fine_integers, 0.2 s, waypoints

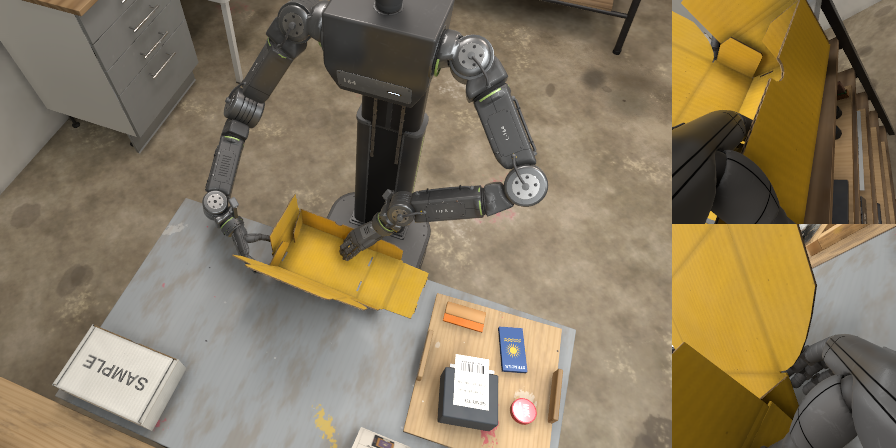R 515 -131 926, -23 93 -29, 97 19 -17, 65, tips 12 2 104, 17 80 105, 4 79 105, -11 79 102, -23 80 90. L 380 68 874, -1 -3 -100, -60 80 -2, 81, tips 13 6 103, 18 -89 104, 4 -89 105, -10 -90 102, -23 -87 86. Base. Camera 1042 275 2109, -49 -20 -85, -37 93 -1
51527,-13089,92602,-13250,-14139,-7877,6514,1188,157,10402,1735,8005,10515,353,7858,10521,-1071,7888,10246,-2307,8016,8972,38010,6793,87362,9883,-29656,425,8060,1307,618,10319,1751,-8944,10407,375,-8937,10514,-1024,-8992,10225,-2345,-8665,8645,0,0,0

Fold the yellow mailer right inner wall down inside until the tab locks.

49683,-12538,93730,-13551,-13879,-7512,6415,1372,199,10503,1742,7824,10530,350,7873,10522,-1079,7857,10234,-2310,8027,9009,37756,6900,86577,9772,-29462,-91,8060,1287,649,10284,1750,-8958,10407,526,-8418,10739,-998,-8992,10230,-2322,-8699,8612,-2,-6,-3
